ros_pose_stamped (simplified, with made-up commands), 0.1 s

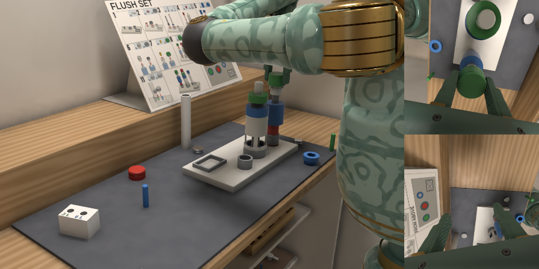R 560 -148 299, -1 0 -100, -88 -47 1, 68. L 405 -22 211, 0 1 -100, 99 14 0, 41. Base. Camera -264 810 483, 70 -61 -38, -66 -75 1
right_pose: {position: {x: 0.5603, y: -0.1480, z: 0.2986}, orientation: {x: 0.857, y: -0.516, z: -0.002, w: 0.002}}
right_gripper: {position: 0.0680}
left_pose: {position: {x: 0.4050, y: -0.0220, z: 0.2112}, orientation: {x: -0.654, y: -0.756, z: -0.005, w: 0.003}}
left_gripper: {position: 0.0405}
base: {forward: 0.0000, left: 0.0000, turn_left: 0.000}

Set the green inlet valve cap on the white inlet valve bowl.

right_pose: {position: {x: 0.5601, y: -0.1476, z: 0.2985}, orientation: {x: 0.857, y: -0.516, z: -0.002, w: 0.002}}
left_pose: {position: {x: 0.4048, y: -0.0214, z: 0.2117}, orientation: {x: -0.654, y: -0.756, z: -0.005, w: 0.003}}
left_gripper: {position: 0.0515}
base: {forward: 0.0002, left: 0.0000, turn_left: 0.000}
